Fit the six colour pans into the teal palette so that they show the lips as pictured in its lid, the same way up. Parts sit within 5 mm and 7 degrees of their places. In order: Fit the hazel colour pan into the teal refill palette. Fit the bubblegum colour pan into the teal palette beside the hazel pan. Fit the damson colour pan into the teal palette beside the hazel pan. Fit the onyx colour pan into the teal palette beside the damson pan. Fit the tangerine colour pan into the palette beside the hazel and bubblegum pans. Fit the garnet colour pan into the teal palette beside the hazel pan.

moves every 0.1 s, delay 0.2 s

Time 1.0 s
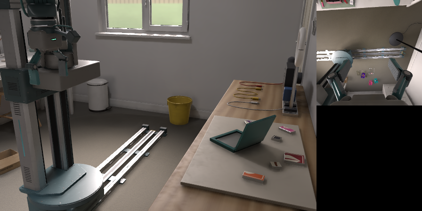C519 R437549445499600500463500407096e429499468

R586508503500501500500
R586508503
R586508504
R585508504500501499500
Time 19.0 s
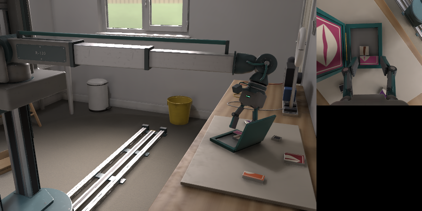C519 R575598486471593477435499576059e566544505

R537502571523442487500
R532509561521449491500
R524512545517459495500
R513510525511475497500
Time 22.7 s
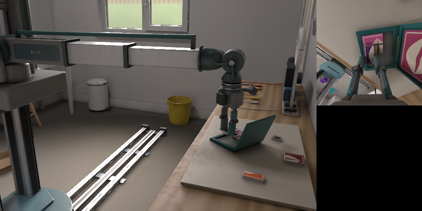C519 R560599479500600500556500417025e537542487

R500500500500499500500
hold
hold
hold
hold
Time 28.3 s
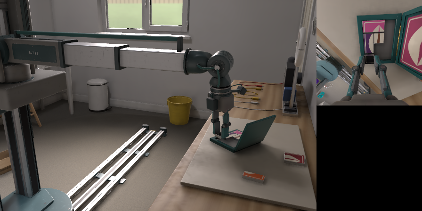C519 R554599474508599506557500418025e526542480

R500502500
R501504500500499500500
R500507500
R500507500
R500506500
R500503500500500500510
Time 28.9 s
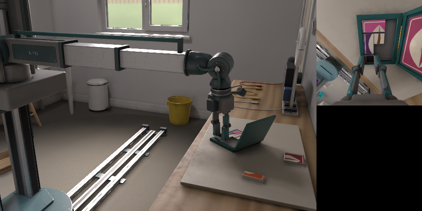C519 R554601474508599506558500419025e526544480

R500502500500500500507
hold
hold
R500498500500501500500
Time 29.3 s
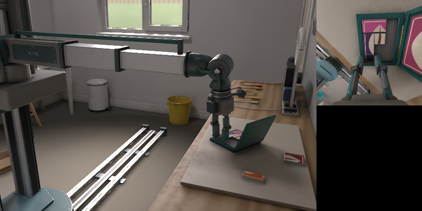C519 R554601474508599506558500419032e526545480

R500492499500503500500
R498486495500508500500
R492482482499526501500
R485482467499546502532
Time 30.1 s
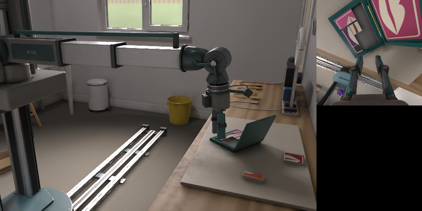C519 R548594458508600499487500401049e522538471

R499503442501568503500
R509506444502568502500
R521508448502568501500
R530509451502568501500
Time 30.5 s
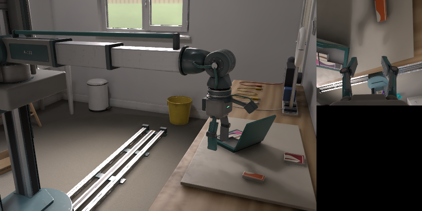C519 R548594440503600497426500433064e524538454

R537509457502568501500
R539510462502566501500
R533510470502557500500
R524509479502545499500
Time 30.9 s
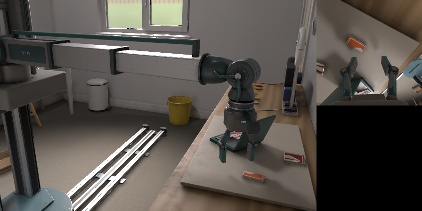C519 R559598425500600499400500507064e538541439

R514506489501528499500
R506503495
R502501499
hold
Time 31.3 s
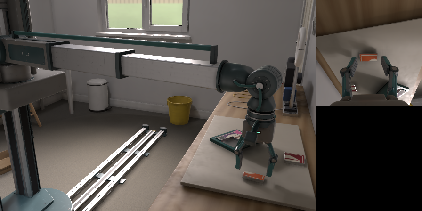C519 R566600419500600500412500547064e545543432

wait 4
R500500501
hold
hold
R500508501
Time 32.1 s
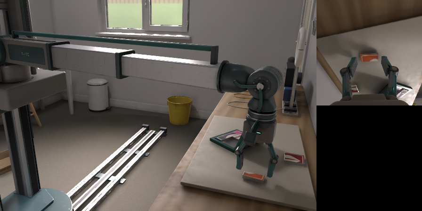C519 R566600420500600500412500547064e544543433

R500514502
R500514502
R500508501500500500484
hold
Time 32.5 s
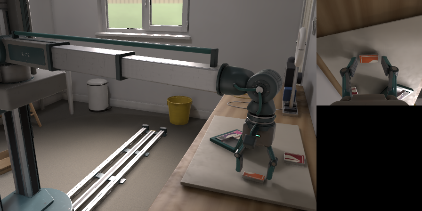C519 R566604420500600500412500547064e544546433

hold
hold
hold
R500500500
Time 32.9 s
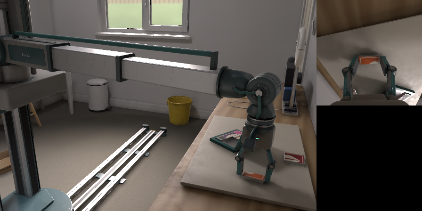C519 R566604420500600500412500547053e544547433

R500498500
R499488501500498500494
R494477506500494500500
R478468521500486500500
R461468539500477500500
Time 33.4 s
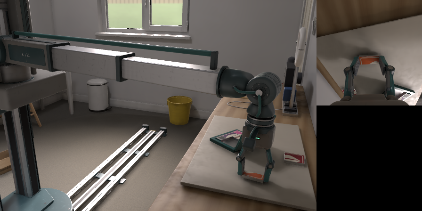C519 R566602420500600500411500546052e544544434

R451473555500468500500
R452478565500463500500
R468487573500460500500
R490494578500460501500
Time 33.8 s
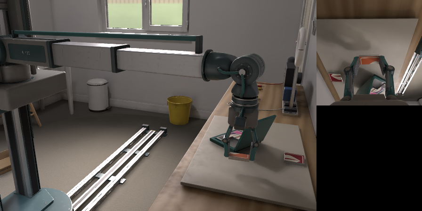C519 R553592434500600500402500519052e529535449

R519503572500462501500
R545511562500465501500
R563519548501470500500
R570523537501475500500
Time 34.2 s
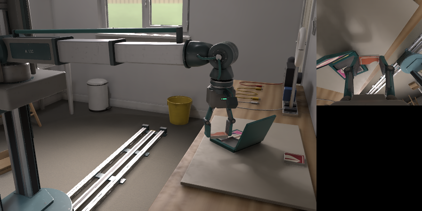C519 R550590459500600499404500473052e530535472

R560522526501481500500
R545518517500487499500
R525511509500493499500
hold
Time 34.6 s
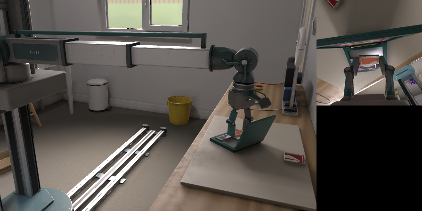C519 R572597472499600500416499446052e550541481

hold
hold
hold
R500502501500499500500
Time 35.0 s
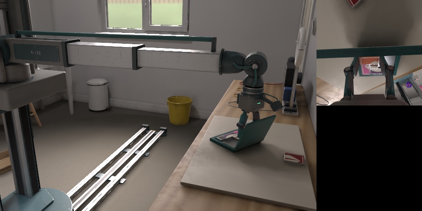C519 R576599473500600500418500443052e553542481

R500504501
R500507501
R500508500
R500507500
R500504500500500500510
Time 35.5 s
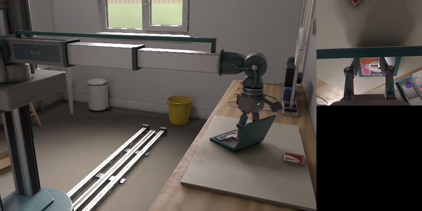C519 R576601473500600500418500442052e553544482

R500501500500500500507
hold
hold
R500498500
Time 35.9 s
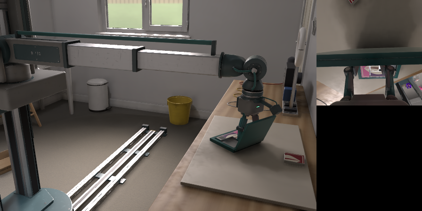C519 R576602473500600500418500442056e553545482

R498486501501502501500
R496470501502506501500
R495447498506517503500
R495431494510529504513
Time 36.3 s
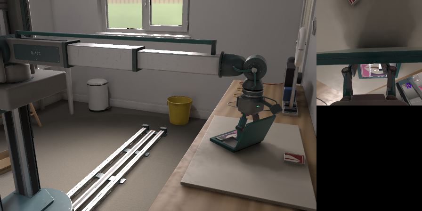C519 R576600474500600501418500443059e552541481

R501426484514542505500
R507432472516551504500
R519450457517557501500
R529471444516562498500
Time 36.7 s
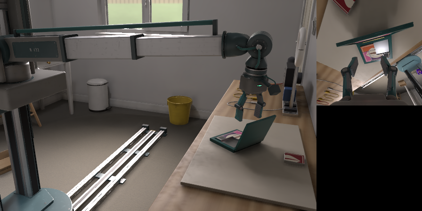C519 R575577471498599513403501476071e554521470

R537495437515564496500
R540514437513565494500
R539535447509565493500
R535550462506565493500
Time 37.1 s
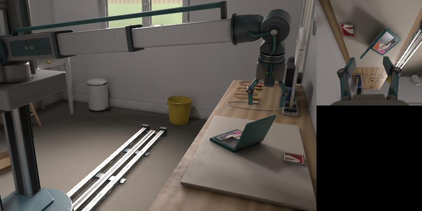C519 R585568452515595527412501547072e555518446

R528564483503562495500
R521568499500557497500
R516560511499546498500
R512544514499533499500
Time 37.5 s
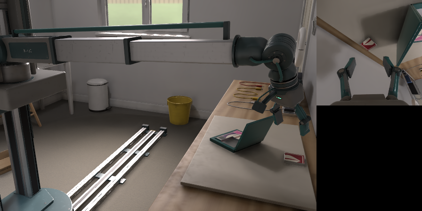C519 R597585440537592514468499595072e554537446

R508525510499519499500
R504512505
hold
hold
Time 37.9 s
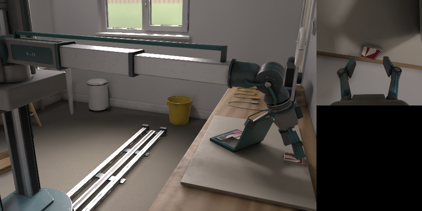C519 R601599444541591498505500600072e555547456

R500500501
hold
R499504501
R499511501
R499514502
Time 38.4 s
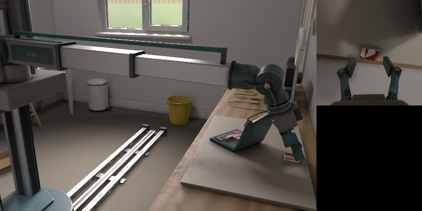C519 R601600444541591498506500600072e555548456

R499511501
R499506501500500500476
hold
R500501500
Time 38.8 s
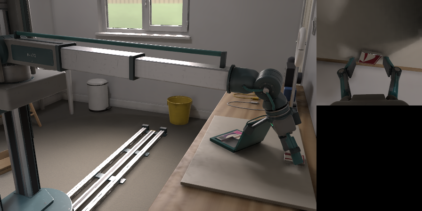C519 R601604445541591498506500600072e555551457

hold
hold
hold
R500497500
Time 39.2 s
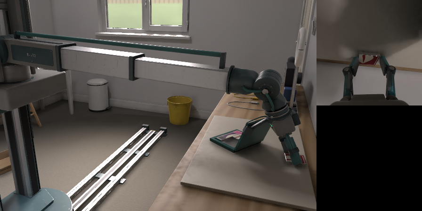C519 R601603445541591497506500600055e555551457

R498488499
R488478488500500500490
R471471471
R454479461
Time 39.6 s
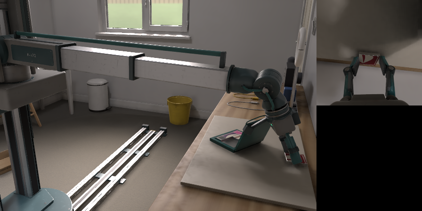C519 R600600444541591497506500600054e554548456

R441498463
R443515479501500500504
R455523497
R472521506
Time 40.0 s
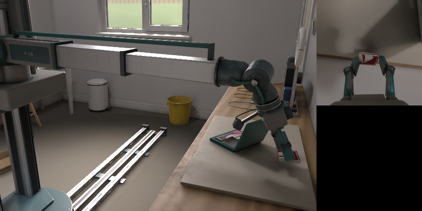C519 R582597432541591498506500600053e537545446

R487515507
R496509503
hold
R500503500500500501510
